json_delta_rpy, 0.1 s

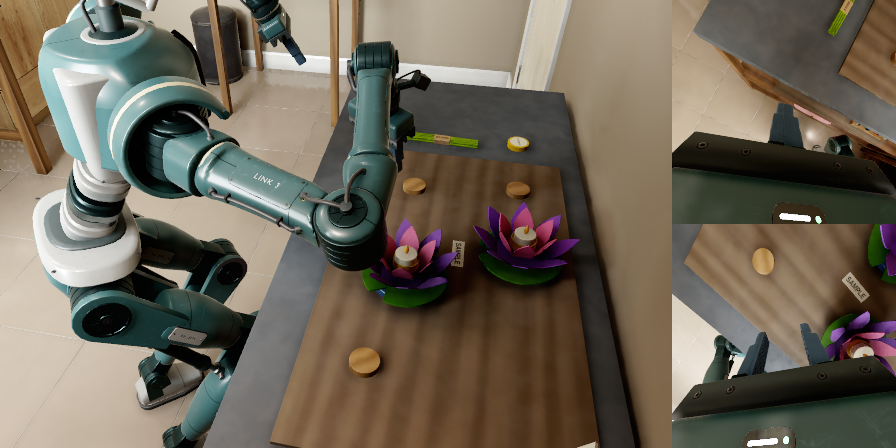R 402 -256 898, 20 10 -97, 27 -96 -4, 45. L 449 197 904, 46 -21 -86, -42 -91 0, 0. Base. Camera -79 -968 1472, 36 67 -65, 88 -48 -1

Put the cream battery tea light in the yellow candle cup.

{"right": {"position": {"x": 4.5, "y": 15.8, "z": 2.2}, "rotation": {"roll": 0.3, "pitch": -1.5, "yaw": 2.6}}}
